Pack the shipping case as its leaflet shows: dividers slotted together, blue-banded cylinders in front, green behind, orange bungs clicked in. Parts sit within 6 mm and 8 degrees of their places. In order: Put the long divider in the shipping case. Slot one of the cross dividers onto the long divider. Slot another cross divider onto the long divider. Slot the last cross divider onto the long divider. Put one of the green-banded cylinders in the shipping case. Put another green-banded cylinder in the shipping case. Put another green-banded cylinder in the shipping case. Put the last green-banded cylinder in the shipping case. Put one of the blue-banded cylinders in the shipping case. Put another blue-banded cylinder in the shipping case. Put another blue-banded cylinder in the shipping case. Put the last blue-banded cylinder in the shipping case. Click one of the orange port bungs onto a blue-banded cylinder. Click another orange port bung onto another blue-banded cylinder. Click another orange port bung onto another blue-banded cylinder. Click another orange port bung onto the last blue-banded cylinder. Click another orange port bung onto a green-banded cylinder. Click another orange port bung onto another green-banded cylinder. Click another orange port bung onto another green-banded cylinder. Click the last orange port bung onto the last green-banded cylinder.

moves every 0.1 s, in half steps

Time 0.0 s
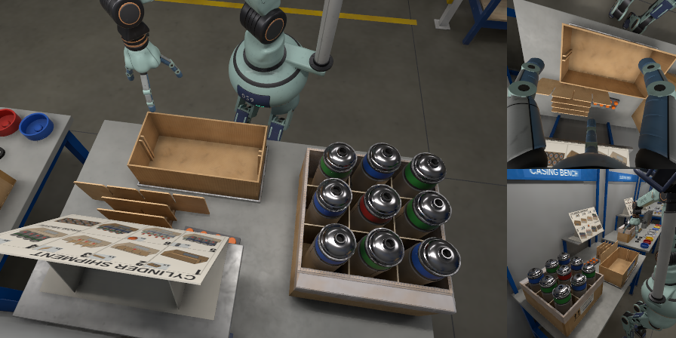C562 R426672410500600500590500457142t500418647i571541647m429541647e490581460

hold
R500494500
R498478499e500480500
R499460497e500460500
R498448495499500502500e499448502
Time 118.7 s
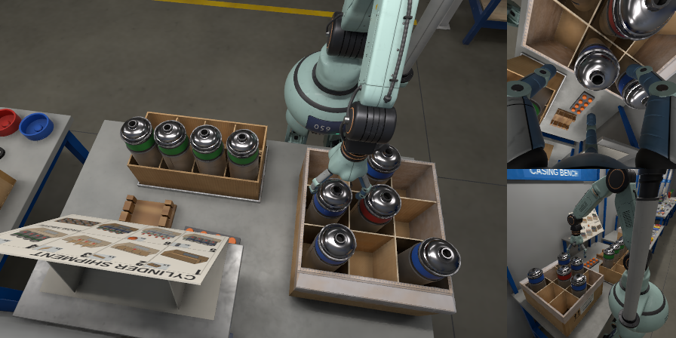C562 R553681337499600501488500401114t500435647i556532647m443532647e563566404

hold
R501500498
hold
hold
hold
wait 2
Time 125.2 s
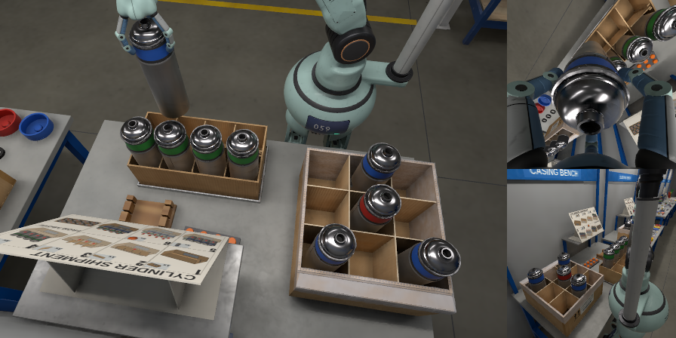C562 R431641416501600500508500400090t500445647i546525647m454526647e516575427

R424586508499496502500
R431578508501496503500i468486492
R449558503
R466536501
R484514501499498502500
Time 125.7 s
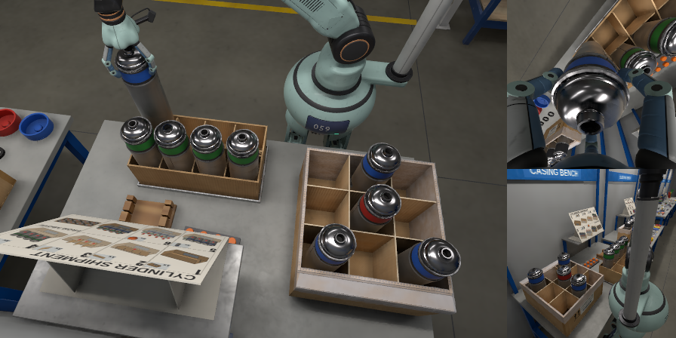C562 R415660418501600500510500401090t500445647i545526647m454526647e500589427

hold
hold
hold
hold
hold
hold
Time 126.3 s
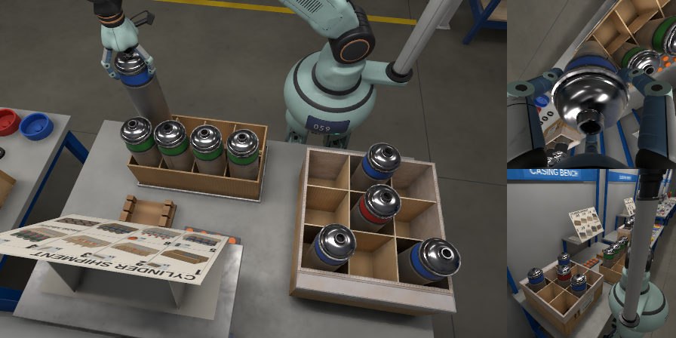C562 R414662418500600500511500401090t500445647i546526647m454526647e499590427

R501494498
R497496496
R496498495
R496498494
R496498494
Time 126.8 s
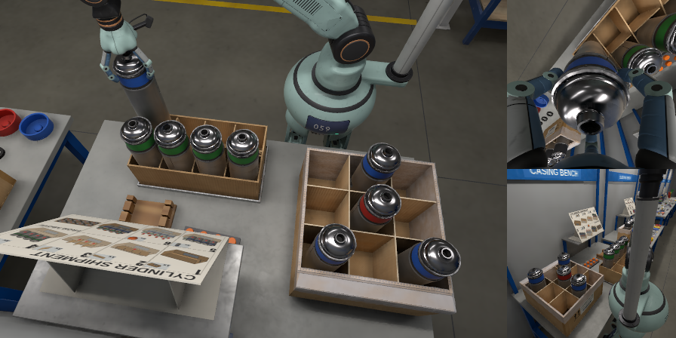C562 R412664417500600500511500401090t500445647i546526647m454526647e498591427

R497500496
R500502500
R502502501
R503500499
R503500499
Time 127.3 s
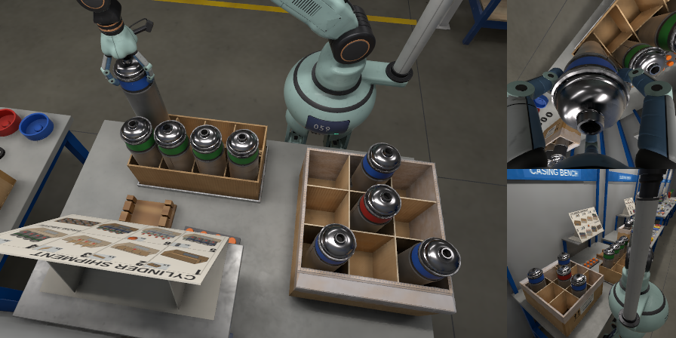C562 R412667416500600500511500401090t500445647i546526647m454526647e497592426

R503500499
R502496501
R502492501
hold
hold
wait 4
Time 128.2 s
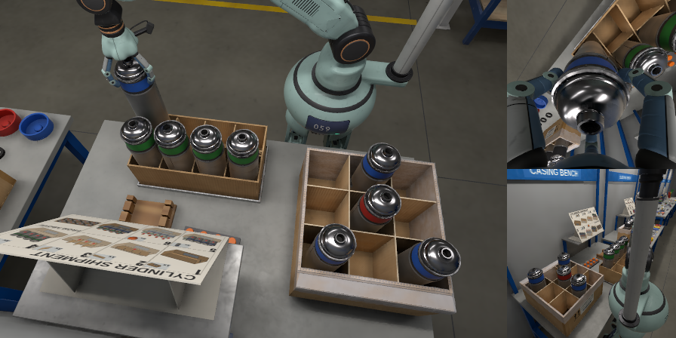C562 R412668416500600500511500401090t500445647i546526647m454526647e497592426

R503512499
R503540499
R503568499
R502586501
R502594501
